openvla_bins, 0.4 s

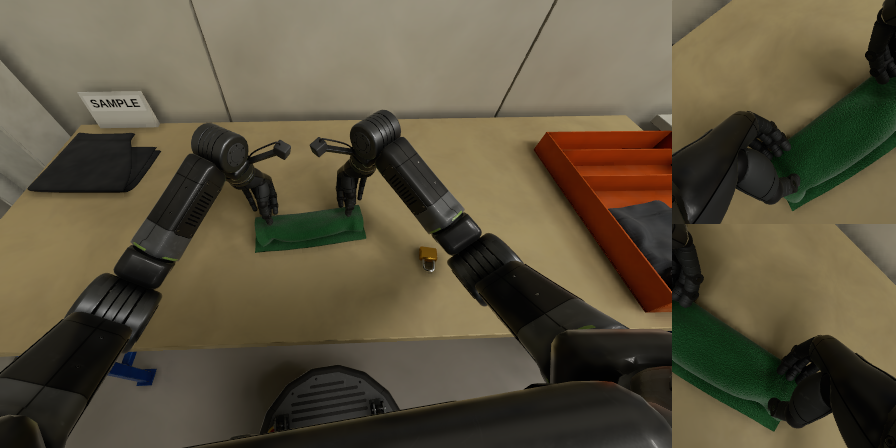R 24 -43 679, -5 87 49, -22 -49 84, 32, tips 15 23 124, 21 70 125, 4 70 125, -12 71 121, -28 72 110. L -158 -23 665, 16 84 51, 4 51 -86, 32, tips 15 -23 124, 21 -70 125, 4 -70 125, -12 -71 122, -27 -72 109. Base. Head -8 52. Camera 586, 0 -59 -81

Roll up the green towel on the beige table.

127 135 145 108 130 126 86 128 128 128 128 128 128 128 128 128 128 128 128 128 128 128 128 134 145 110 130 126 86 128 128 128 128 128 128 128 128 128 128 128 128 128 128 128 128 128 128 128 128
